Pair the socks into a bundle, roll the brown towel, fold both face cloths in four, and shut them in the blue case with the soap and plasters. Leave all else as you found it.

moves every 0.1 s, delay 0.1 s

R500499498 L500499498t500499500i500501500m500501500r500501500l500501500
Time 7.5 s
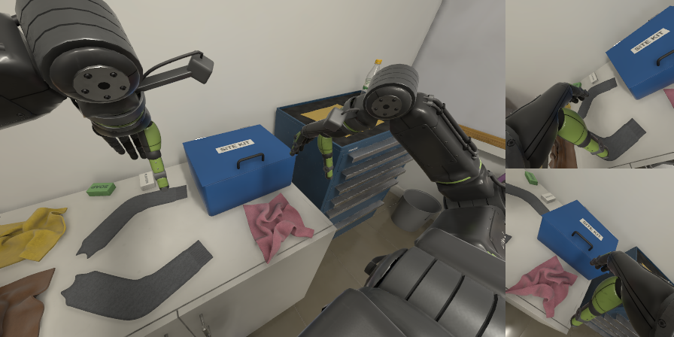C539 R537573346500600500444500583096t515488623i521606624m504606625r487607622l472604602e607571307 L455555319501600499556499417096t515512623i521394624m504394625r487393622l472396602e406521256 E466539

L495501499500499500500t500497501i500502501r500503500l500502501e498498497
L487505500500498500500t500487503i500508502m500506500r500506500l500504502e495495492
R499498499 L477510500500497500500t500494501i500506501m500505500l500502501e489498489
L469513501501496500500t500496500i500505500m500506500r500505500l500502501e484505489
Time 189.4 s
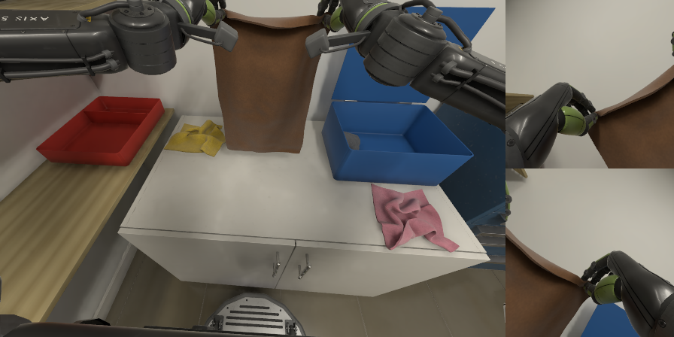C549 R539522372492550586496413549000t515546622i526556626m504557626r488551622l472552610e612541287 L482522375522550584488587452000t520454621i520437626m504446624r488448621l472446609e399517290 E503549

R491498499 L491499499 B500489500
R488498499e491494507 L488499499 B500487500
R487499499 L486498500 B500486500
R486499499 L486498499 B500486500
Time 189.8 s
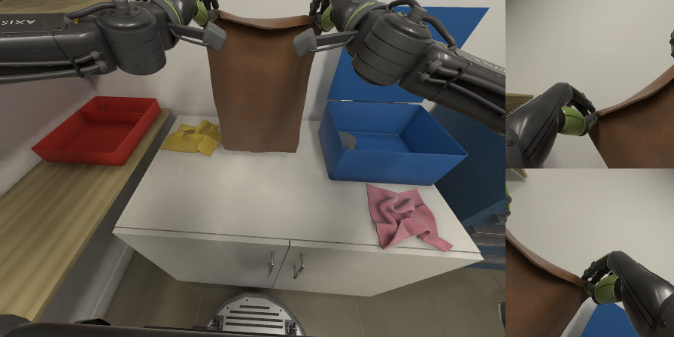C549 R534522372492550586496413550000t515546622i526556626m504557626r488551622l472552610e608540290 L478522376522550584488587451000t520454621i520437626m504446624r488448621l472446609e396518288 E503549

R485499499 L485499499 B500485500
R485499499 L485499500e491503492 B500484500
R485499499 L485499500e490503491 B500484500
R487499500 L486498499e491504492 B500485500
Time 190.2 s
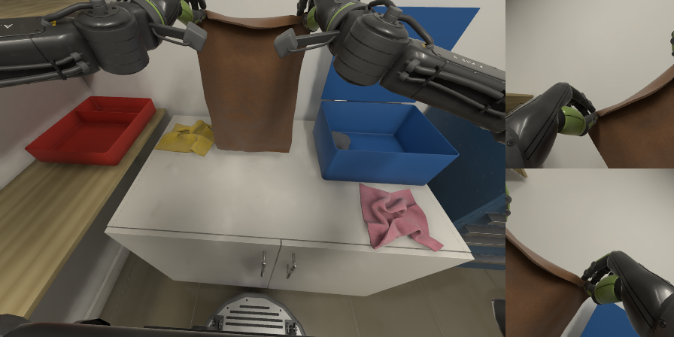C549 R528522373492550586496413549000t515546622i526556626m504557626r488551622l472552610e604539294 L471523376522550584488587451000t520454621i520437626m504446624r488448621l472446609e391520285 E503549

R486498499 L486498499e491505493 B500486500
R486498499 L487499499e492504493 B500486500
R488499499 L488499499 B500487500
R490499499 L490499499 B500489500
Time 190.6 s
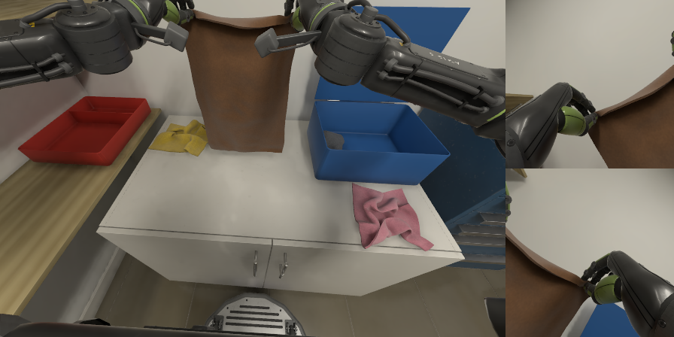C549 R522522373492550586496413550000t515546622i526556626m504557626r488551622l472552610e599538297 L465523376522550584487587452000t520454621i520437626m504446624r488448621l472446609e388522282 E503549

R492499499 L492498500 B500491500
R493499499 L493499500 B500493500
R496499499 L495499499 B500496500
R498499499 B500498500
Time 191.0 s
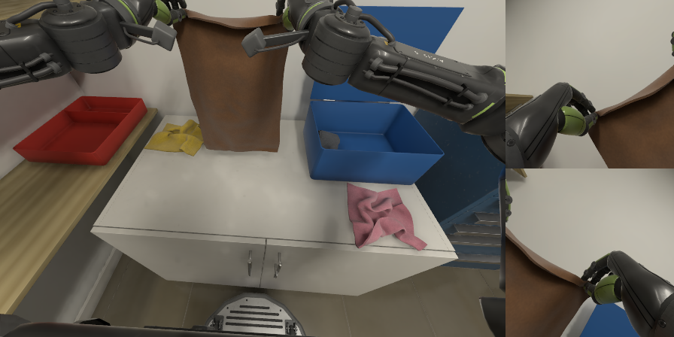C549 R518522373492550586496413550000t515546622i526556626m504557626r488551622l472552610e595538299 L461522377522550584487587452000t520454621i520437626m504446624r488448621l472446609e385524280 E503549

hold
hold
hold
hold
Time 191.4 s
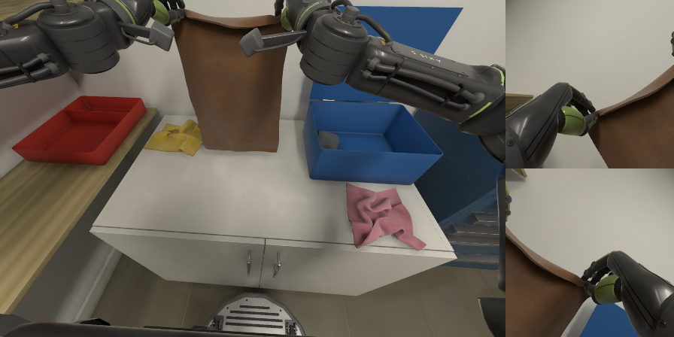C549 R517522373492550586496413550000t515546622i526556626m504557626r488551622l472552610e595538299 L461522377522550584488587452000t520454621i520437626m504446624r488448621l472446609e385524279 E503549

hold
hold
hold
hold
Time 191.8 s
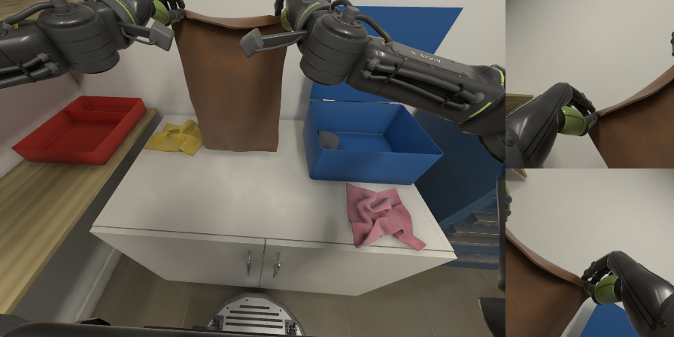C549 R517522373492550586496413550000t515546622i526556626m504557626r488551622l472552610e595538299 L461522377522550584488587452000t520454621i520437626m504446624r488448621l472446609e385524279 E503549

hold
R502499492497500500500 L502499492497500501500
R503498485494499499500 L503499485494500502500
R504497477491498499500 L503497477491500503500
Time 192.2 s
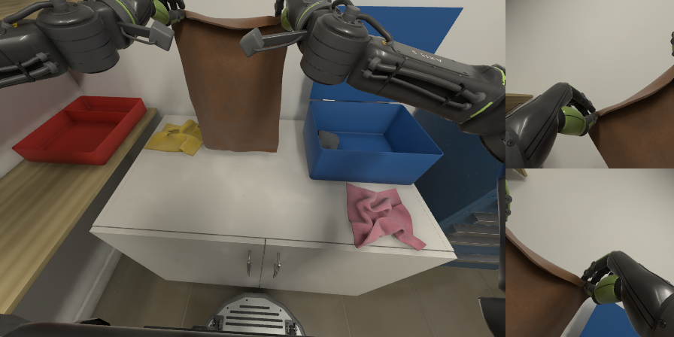C549 R517523372492551585496414551000t515546622i526556626m504557626r488551622l472552610e595538299 L461523376522552583487586450000t520454621i520437626m504446624r488448621l472446609e385523279 E503549

R505498473488498498500 L504497472489500503500
R504498470486499498500 L504498469486500504500e500480482
R503498468485499498500 L504499468485500504500e502478481
R503499468484499498500 L503500468485500504500e502483484
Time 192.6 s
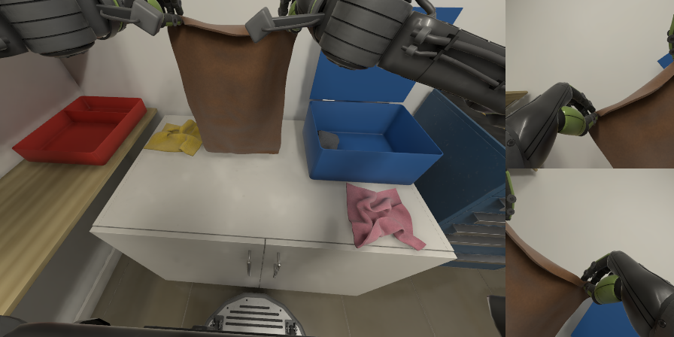C549 R518523361491565576492424564000t515546622i526556626m504557626r488551622l472552610e598533296 L462523365520565573483576437000t520454621i519438626m504446624r488448621l472446609e384517272 E503549

R503500469484499498500t504527485 L503501468484500505500t500475486e501491490
R502500470484499498500 L503500469484500505500
R501499470484500498500e497483495 L503500469484500504500
R500499470484500498500e495482496 L501500470484500504500e502495497
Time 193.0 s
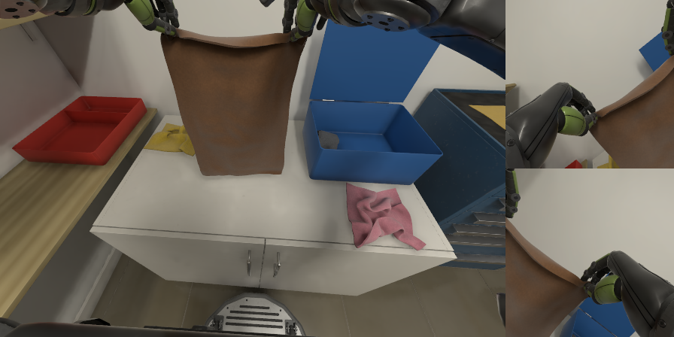C549 R519524347492581558489441580000t515546622i526556626m504557626r488551622l472552610e598526294 L463524351515581557479559422000t520454621i519438626m504446624r488448621l472446609e385512267 E503549

R500500471484500498500 L500500470484500504500e502498500
R499501472484500497500 L499502472484500504500e503497501
R498502472484500497500 L499502472484500504500e503497503
R497502472484500498500e493482494 L499503472484500504500e503497503
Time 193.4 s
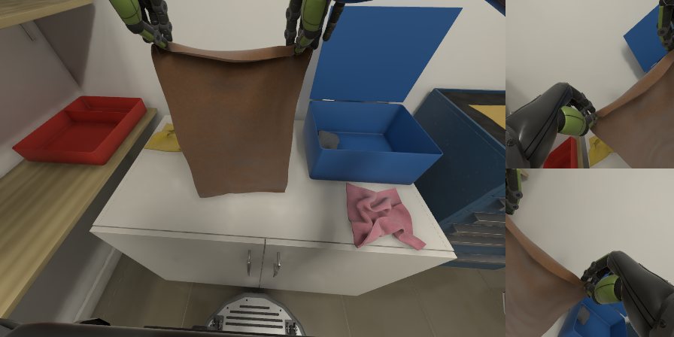C549 R519525334495593537487462592000t515546622i526556626m504557626r488551622l472552610e596520293 L463525338510593537476538411000t520454622i519438626m504446624r488448621l472446609e385510266 E503549

R497504472484500498500e495480491 L499503471485500505500e504494499
R499504470485501498500e497480488 L499504469485500505500
R499505468485501498500e499480486 L499505468485500504500t500474486
R499507470487500498500e500483487 L499507471487500503500e501501505
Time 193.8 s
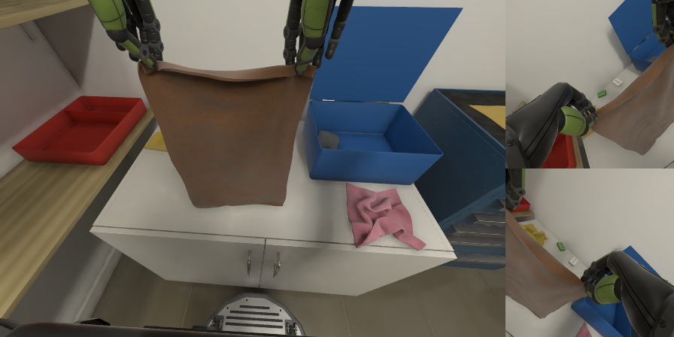C549 R518527321498599515486485598000t515546622i526556626m504557625r488551622l472552610e594512289 L462527324504599515474515405000t520454622i519438626m504446624r488448621l472446609e387508265 E503549

R499507475489500499500e499489493 L499507474489500503500m500507497e500503506
R499506481491500499500e499494496 L499507481491500502500i500524491r500501500l500501500
R500504486493500499500e499495496 L500504487494500502500
R501502492e500497497 L501501492
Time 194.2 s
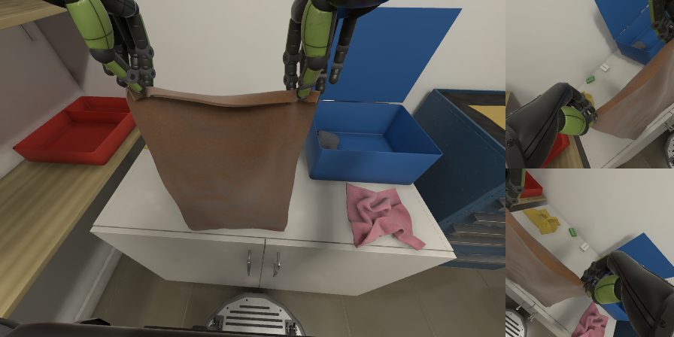C549 R517531310500600498486502599000t515546622i526556625m504557625r488551622l472552610e593507285 L461531313500600498474498403000t519454622i518438626m503447624r488448621l472446609e387508267 E503549

Re500498498 Li504523491
Lt500474485
hold
hold
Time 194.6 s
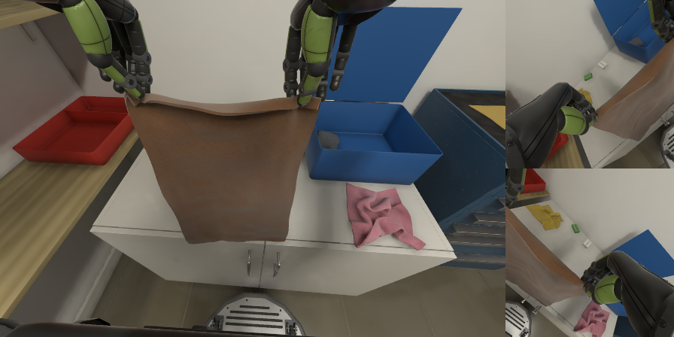C549 R517531308501600495486505599000t515546622i526556625m504557625r488551622l472552610e593506284 L461531311499600496474495404000t522453622i519439627m503448623r488449621l472447609e387508267 E503549

Li500524490m501504498r500501500l500501500
L502500499t498479488
R502499498 L503500498
L503499498t502490494i494510495
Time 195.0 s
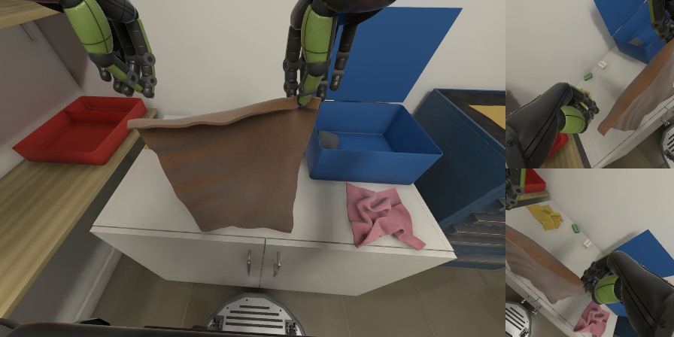C549 R517531308501600495486505599000t515546622i526556625m504557625r488551622l472552610e593506284 L461531311499600495474495404000t517439615i526451623m505454621r488450621l472448609e387508267 E503549

R502499498 Lt502493496i495505498m500501500
L501499499r500499500l500499500
Li497508496
Lt504493495i498510495m500502499
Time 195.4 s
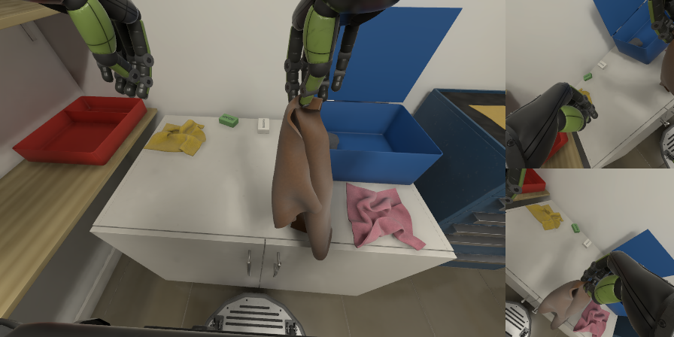C549 R517531308501600495486505599000t515546622i526556625m504557625r488551622l472552610e594506284 L462531311499600496474495404000t514437614i522452623m504452622r488450621l472448609e388507267 E503549

Lt504494497i499509496m501502500
Lt503502502i500504497m500499500
Lt501510506i501499499m500497501
Lt499517509i500495500m499495502
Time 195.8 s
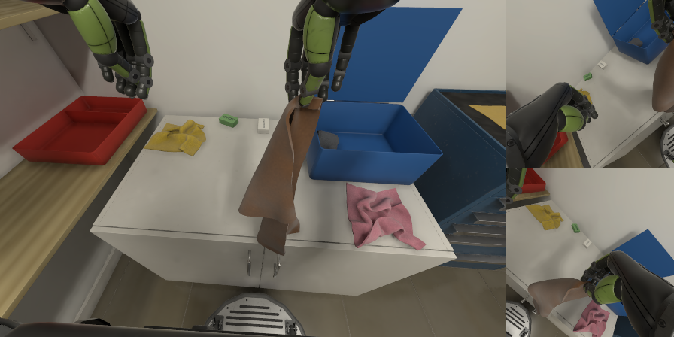C549 R517531308501600495486505599000t515546622i526556625m504557625r488551622l472552610e594506284 L462531311499600495474495404000t514437615i522452622m504452622r488449621l472447609e388507267 E503549

Lt499520510i501494501m499494503
Li501494501
Lt498519508
Li501496502
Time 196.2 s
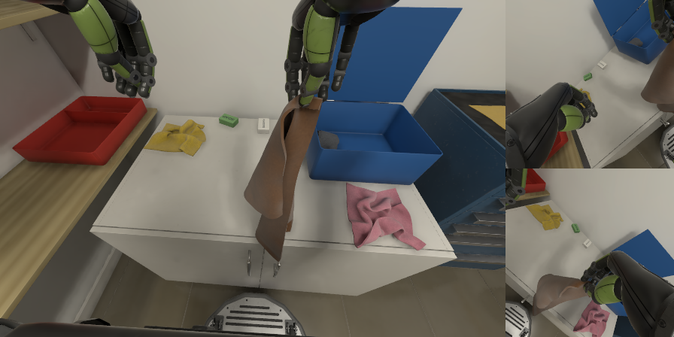C549 R517531308501600495486505599000t515546622i526556625m504557625r488551622l472552610e594506284 L462531311499600495474495404000t514438617i523449621m503451622r488449621l472447609e388507267 E503549

hold
Li502496502m499495502
Lt497519507
hold
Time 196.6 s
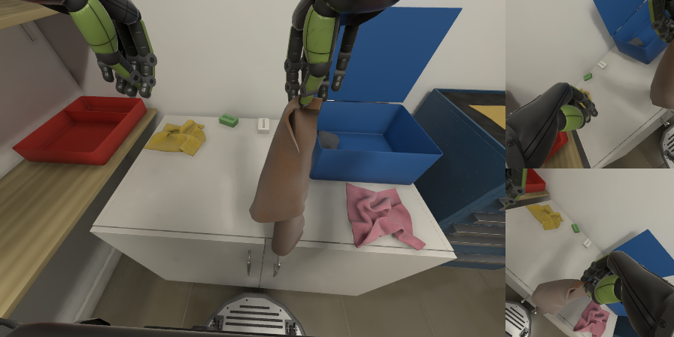C549 R517531308501600495486505599000t515546622i526556625m504557625r488551622l472552610e594506284 L462531311499600495474495404000t514439617i524449622m503451623r488449621l472447609e388507267 E503549

Li501496502
Lt496516505
Lt496516505i501496502
Lt496516505
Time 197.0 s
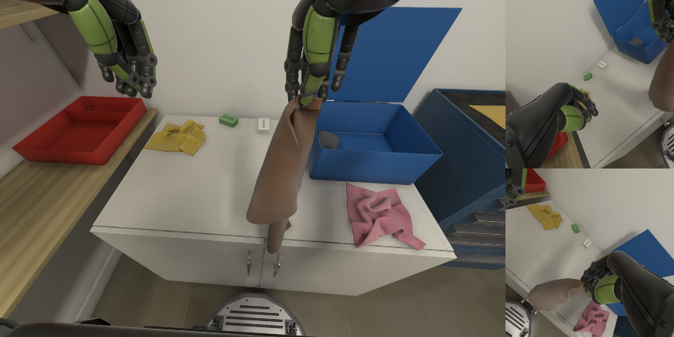C549 R517531308501600495486505599000t515546622i526556625m504557625r488551622l472552610e594506284 L462531311499600495474495404000t514442618i524448623m503450623r488449621l472447609e388507267 E503549

Li502496501
hold
Li502496502
Lt495514505
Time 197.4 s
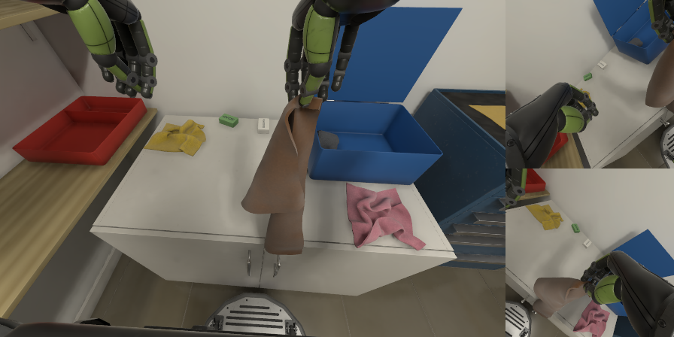C549 R517531308501600495486505599000t515546622i526556625m504557625r488551622l472552610e594506284 L462531311499600495474495404000t514444618i525447623m503450623r488449621l472447609e388507267 E503549

Lm500495501
hold
Li499501500
Lt499497499i498504499m500502500
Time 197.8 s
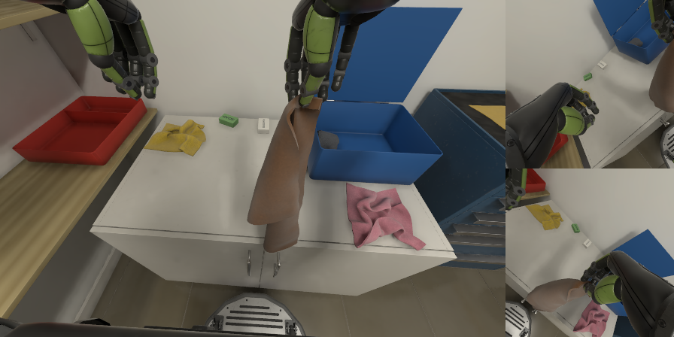C549 R517531308501600495486505599000t515546622i526556625m504557625r488551622l472552610e594506284 L462531311499600495474495404000t512455623i526444625m503445624r488449621l472447609e388507267 E503549

Lt501483492i497510496m501506498
Lt503472484i496516493m501509496
Lt502478487i497511495m501508496
Lt500491495i497501500m501506497
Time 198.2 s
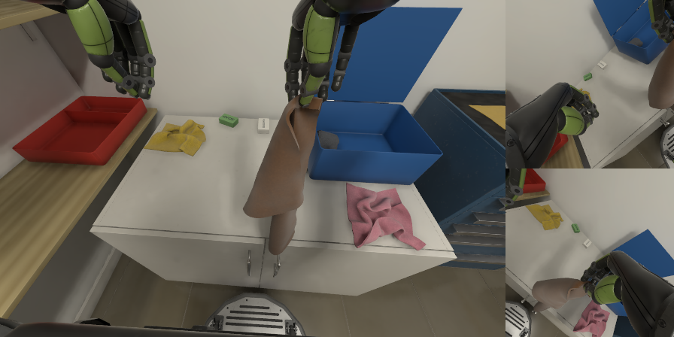C549 R517531308501600495486505599000t515546622i526556625m504557625r488551622l472552610e594506284 L462531311499600495474495404000t512449620i525454621m503445625r488449621l472447609e388507267 E503549

Lt497506503i499493503m501503498
Lt496516508i500490504m501499500
Lt496518508i500492503
hold
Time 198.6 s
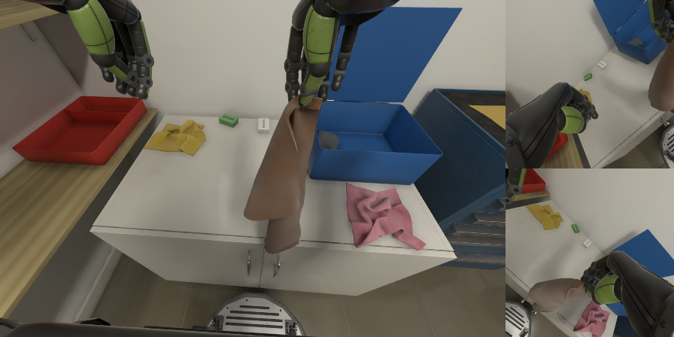C549 R517531308501600495486505599000t515546622i526556625m504557625r488551622l472552610e594506284 L462531311499600495474495404000t513441616i522452622m503447624r488449621l472447609e388507267 E503549

Lt495517507i501494502
Lt495517506
Li502495502
hold
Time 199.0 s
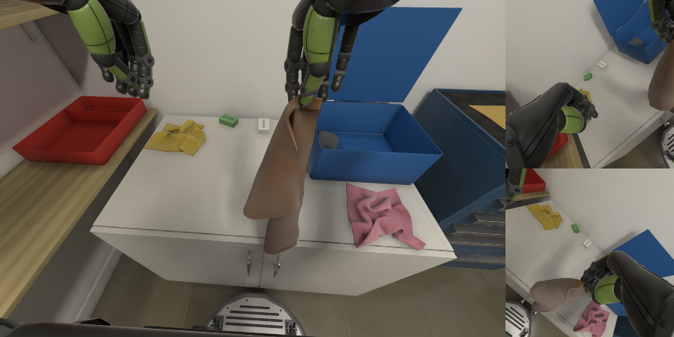C549 R517531308501600495486505599000t515546622i526556625m504557625r488551622l472552610e594506284 L462531311499600495474495404000t513442617i522451623m503446624r488449621l472447609e388507267 E503549

Li502495503
Lm500499500
Lt494518507i502497503m500501501
hold
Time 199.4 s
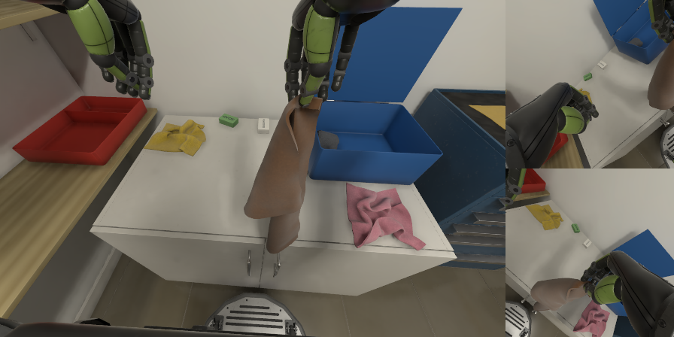C549 R517531308501600495486505599000t515546622i526556625m504557625r488551622l472552610e594506284 L462531311499600495474495404000t514443616i524450624m503447624r488449621l472447609e388507267 E503549

Lt494517506
hold
hold
Lt494518505i501498501m500498500
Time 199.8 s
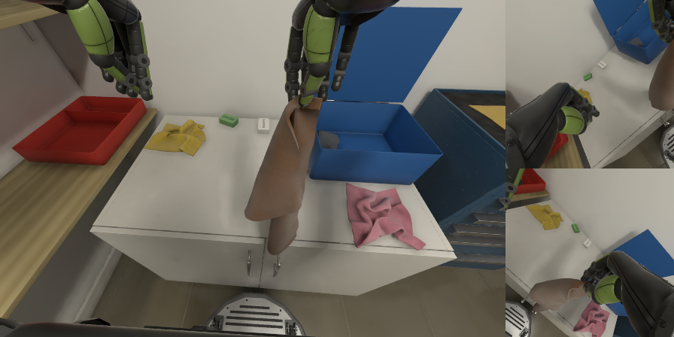C549 R517531308501600495486505599000t515546622i526556625m504557625r488551622l472552610e594506284 L462531311499600495474495404000t514446618i525449626m503449625r488449621l472447609e388507267 E503549

Lt495516504i501500500m500499500
hold
Lt494515504m500498500
hold
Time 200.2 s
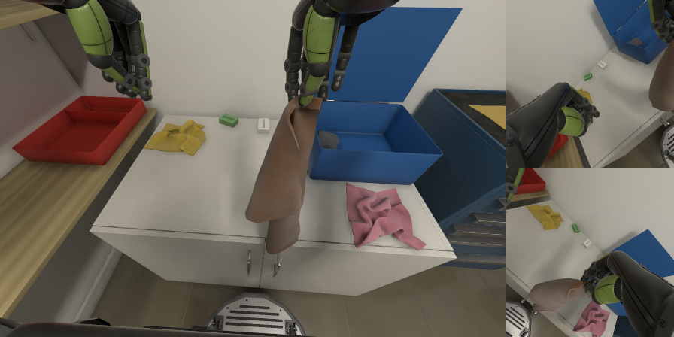C549 R517531308501600495486505599000t515546622i526556625m504557625r488551622l472552610e594506284 L462531311499600495474495404000t514448617i525451625m503450624r488449621l472447609e388507267 E503549

hold
Li501497501
hold
Li502497501
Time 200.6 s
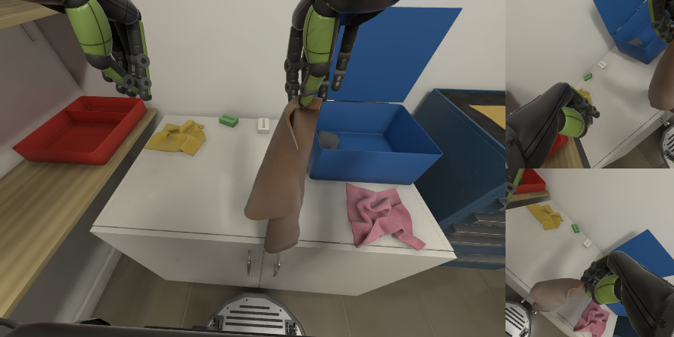C549 R517531308501600495486505599000t515546622i526556625m504557625r488551622l472552610e594506284 L462531311499600495474495404000t514448617i525451625m503451623r488449621l472447609e388507267 E503549

hold
hold
Lt494513504
hold
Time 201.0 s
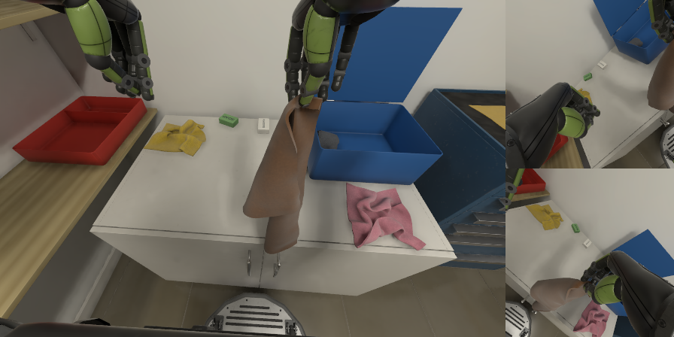C549 R517531308501600495486505599000t515546622i526556625m504557625r488551622l472552610e594506284 L462531311499600495474495404000t514451618i527449626m503451623r488449621l472447609e388507267 E503549

hold
Lt497504501i499501500
Lt501495499i497504499m500502500
Lt504481493i496511496m501505498
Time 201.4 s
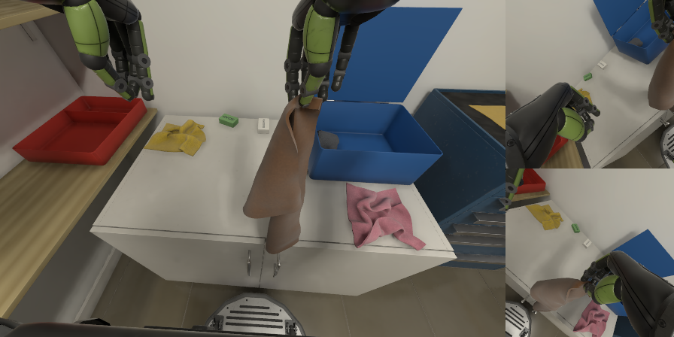C549 R517531308501600495486505599000t515546622i526556625m504557625r488551622l472552610e594506284 L462531311499600495474495404000t509461621i526449626m503448624r488449621l472447609e388507267 E503549

Lt506471486i495516492m501509496
Lt505478489i496511494m501508496
Lt503490495i500503498m501507497
Lt504498500i504498502m502505498
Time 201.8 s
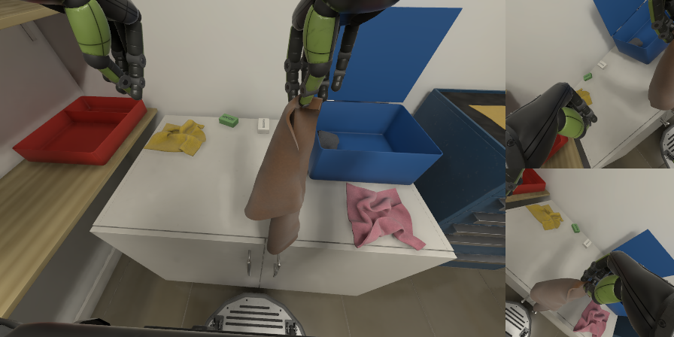C549 R517531308501600495486505599000t515546622i526556625m504557625r488551622l472552610e594506284 L462531311499600495474495404000t508452618i518458622m502447625r488449621l472447609e388507267 E503549

Lt502506502i505494503m502502499
Lt501508503i503493503
Lt500507502
R501498499500501500500 L500499500
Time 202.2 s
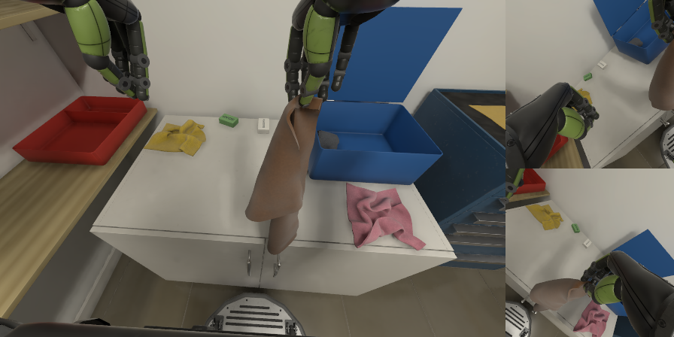C549 R517531308501600495486505599000t515546622i526556625m504557625r488551622l472552610e594506284 L462531311499600495474495404000t511457620i523452625m503447625r488449621l472447609e388507267 E503549

R501497501500504500500 L499501502500500499500t500498499i499501499m500502499
R501495503500507500500 L496503505500500497500t501496499i499502499
R501493505500510500500e495487491 L494505508500500496500t501499501i499499500m500499500r500498501l500498500
R501492506500512500500e493483488 L493506510501500495500t500505502i499492501m500495500r500494501l500494500
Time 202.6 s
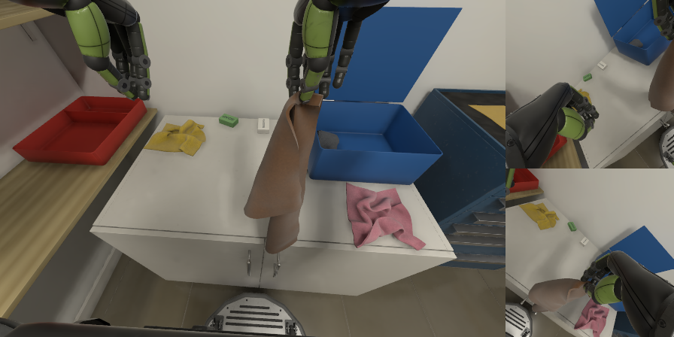C549 R518530309500600495494505600000t515546622i526556625m504557625r488551622l472552610e592505284 L460532313501600495474496404000t511458621i523452625m503448624r488449621l472447609e386509267 E503549

R502491506499514500500e491484490 L493507510501500495500t500507502i500489502m500494500r500493500
R502491506499515500500e490484490 L493508510501500495500t500507502i500491501m500494501r500494500l500494500
R502492507500515500500e489483487 L493508511500500495500t501504501i499495500l500496500
R503492507500514500500e489485488 L494508510500500494500t502503501i499497500m500497501r500497500l500496500
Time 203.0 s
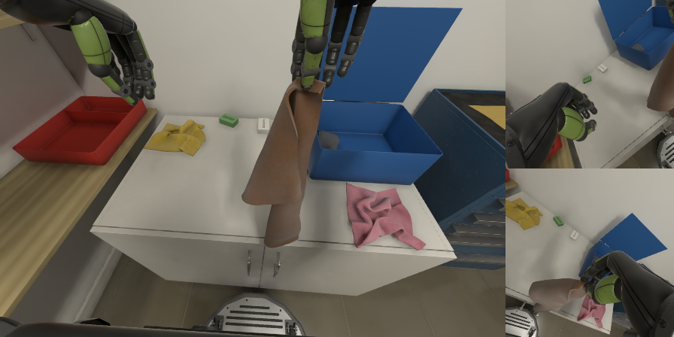C549 R518527312499600494515506599000t515546622i526556625m504557625r488551622l472552610e589498279 L458536318509600496474499404008t511465623i523442626m503441625r488442622l472440609e383515267 E503549

R503492506500514501500e489487491 L494508510501500494500i499498500m500498500
R503492505500515501500e488488493 L495508509501500494500t501503501i500498500m500498500r500497500l500497500
R503493506499515500500e487489494 L496509509500500494500
R503494506499514500500e486490494 L496509509500500494500t501503500i500498500m500498500r500497500l500498500
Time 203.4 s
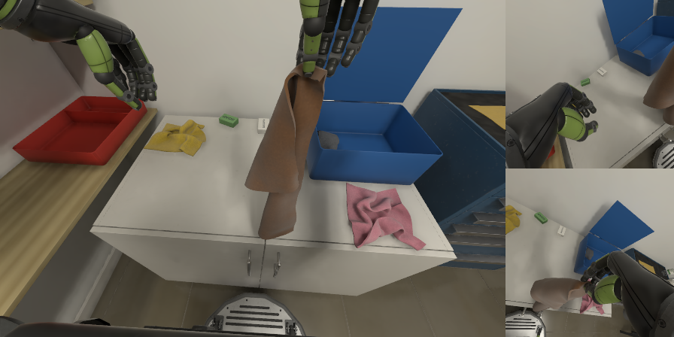C549 R519524315497600493536507593000t515546622i526555625m504557625r488551622l472552610e584492275 L455540323518598496474501404014t513468624i522439626m503439625r488438622l472436609e379521266 E503549

R503495505499514500500e487493496 L496509508501500494500
R503496505500515501500e488495499 L498509507501500494500t501502500i499497500m500497500r500498500l500498500
R503497505500515501500e488495499 L499509506500500494500
R504497505499515501500e487494497 L500508506500499494500t501502501i500498500m501498500r500498500l500497500
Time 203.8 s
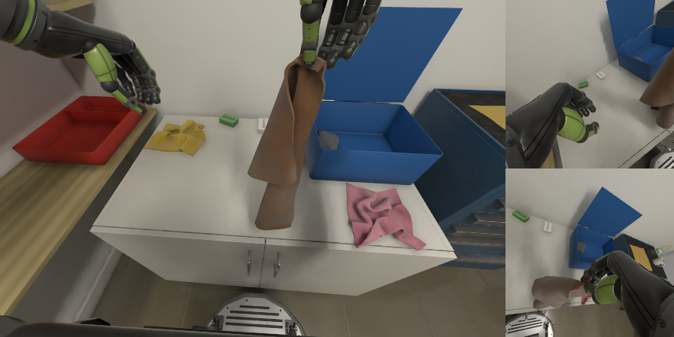C549 R519522318495600493555509583000t514546622i526555625m504557626r488551622l472552610e579489274 L454544327527596497474504404019t514470624i521436626m503436625r488436622l472434609e376527265 E503549

R504498504499515501500e487495498 L500509505500499494500t501502500
R504498504499515501500e487495498 L500509505500499494500t501502500i500498500m500498500r500498500l500498500
R503498504499515501500e486493495 L500509505500499494500
R503498503499516501500e486493494 L501509504499498494500t500502500i500498500m500498500r500498500l500498500
